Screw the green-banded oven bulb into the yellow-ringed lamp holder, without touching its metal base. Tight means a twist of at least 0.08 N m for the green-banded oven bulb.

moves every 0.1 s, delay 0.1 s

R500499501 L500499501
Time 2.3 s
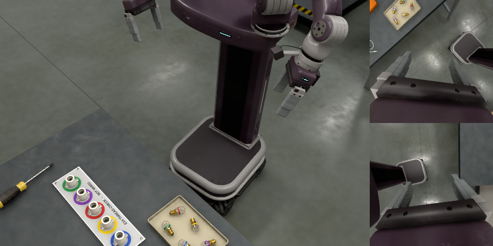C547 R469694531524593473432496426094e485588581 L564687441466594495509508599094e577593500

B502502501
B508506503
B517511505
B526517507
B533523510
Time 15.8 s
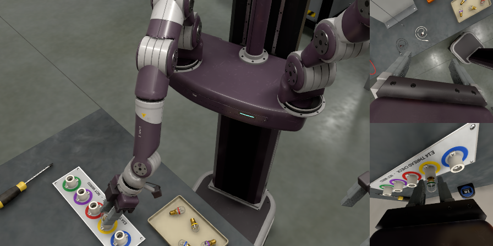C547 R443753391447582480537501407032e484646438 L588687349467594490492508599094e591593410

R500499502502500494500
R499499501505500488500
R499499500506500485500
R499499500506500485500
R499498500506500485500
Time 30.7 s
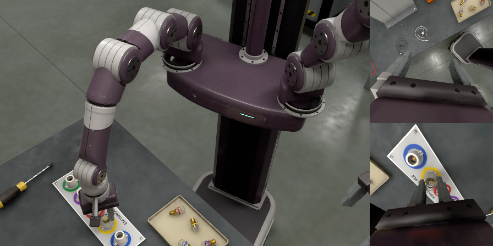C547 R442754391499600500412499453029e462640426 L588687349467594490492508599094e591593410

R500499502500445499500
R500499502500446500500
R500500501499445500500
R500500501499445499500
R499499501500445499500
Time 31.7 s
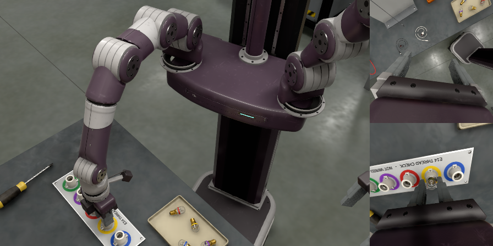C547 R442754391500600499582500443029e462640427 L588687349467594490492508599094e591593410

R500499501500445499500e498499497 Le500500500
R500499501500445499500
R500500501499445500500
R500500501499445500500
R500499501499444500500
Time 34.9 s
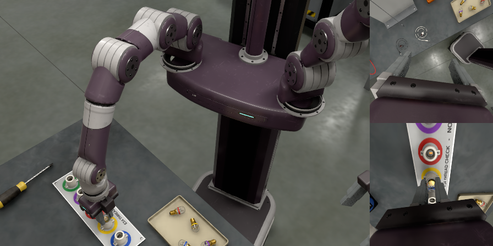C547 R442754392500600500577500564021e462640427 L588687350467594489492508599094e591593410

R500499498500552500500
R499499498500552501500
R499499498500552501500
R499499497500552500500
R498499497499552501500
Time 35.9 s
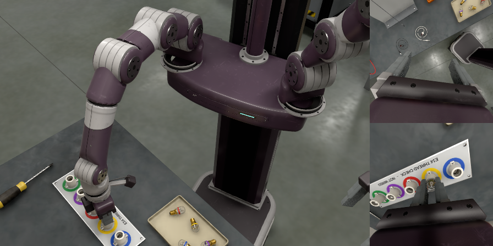C547 R443755392501600501532500405021e462641426 L588687349467594490492508599094e591593410

R496499499500551502500
R496499499500552502500
R496499500500552501500
R496499500500552501500
R496499501500552501500
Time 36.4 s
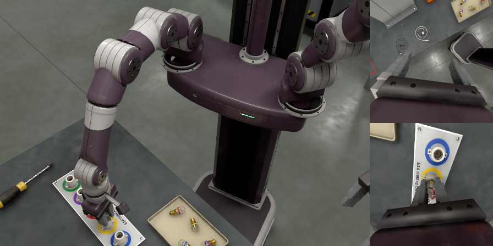C547 R443755391501600500441501419021e462641426 L588687349467594490492508599094e591593410

R497499501500552501500
R497499501501548501500
R497499502501543501500
R497499502501539501500
R498499502501535501500
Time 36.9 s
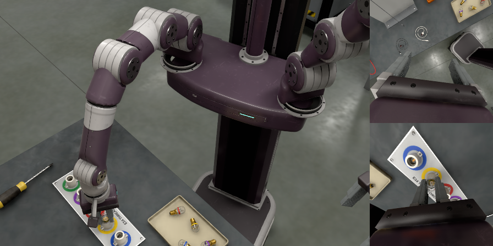C547 R443755391501600500400501491021e462641427 L588687349467594490492508599094e591593410

R498499501500530501500
R498499500500524501500
R498499500500514500500
hold
hold
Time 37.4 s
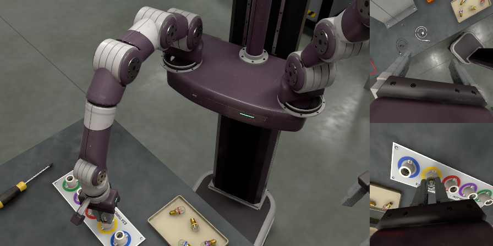C547 R443755391501600501403500525021e462641427 L588687349467594490492508599094e591593410

R498499500499501501500
hold
hold
R498499500500500500515
hold
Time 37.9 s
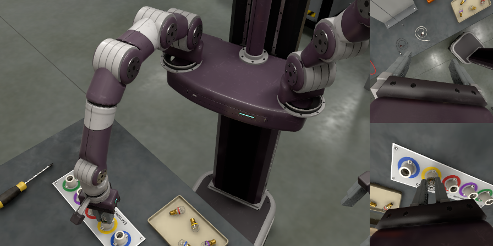C547 R442755391500600501404500526036e462641427 L588687349467594490492508599094e591593410

hold
hold
R500497501500500500509
R500486501
R501473502498500501500
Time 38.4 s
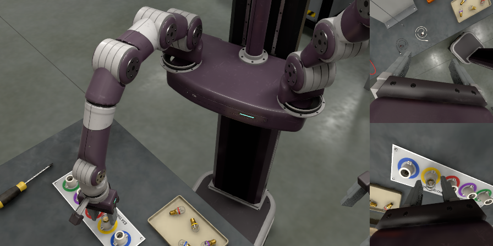C547 R442753391500600501404500526045e462639427 L588687349467594490492508599094e591593410

R502461504492500504500e507458512 Le500500500
R504456509487500507500
R507457517484500509500
R511463524483500510500
R513470526483500510500
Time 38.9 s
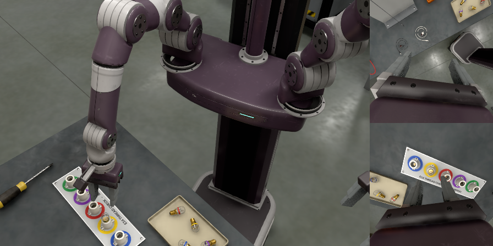C547 R446730399485595474404493527045e469615439 L588687350467594490492508599094e591593410

R512479523485500509500
R506489514491500505500
hold
hold
hold
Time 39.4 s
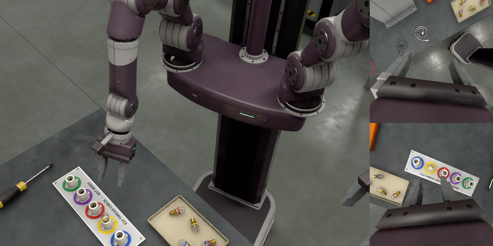C547 R449726403480591463405490528045e472609445 L588687349467594490492508599094e591593410

R500499502500500500500
hold
hold
R500500501
hold
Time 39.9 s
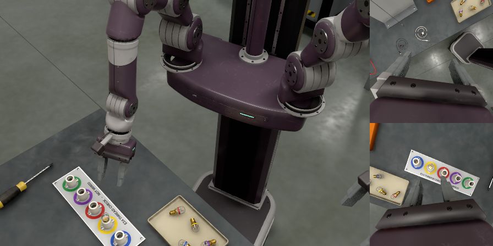C547 R449726403480591463405490528045e472608445 L588687349467594490492508599094e591593410

hold
hold
hold
hold
hold
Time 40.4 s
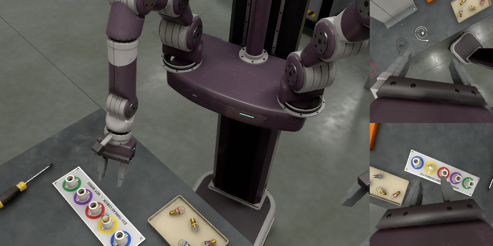C547 R449726403480591463405490528045e472609445 L588687349467594490492508599094e591593410

hold
hold
hold
hold
hold
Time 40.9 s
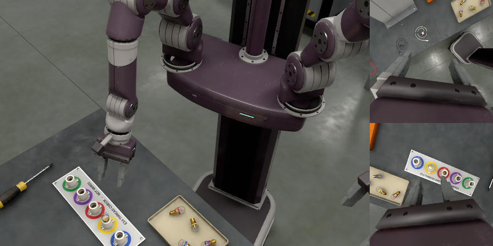C547 R449726403480591463405490528045e472609445 L588687349467594490492508599094e591593410

done
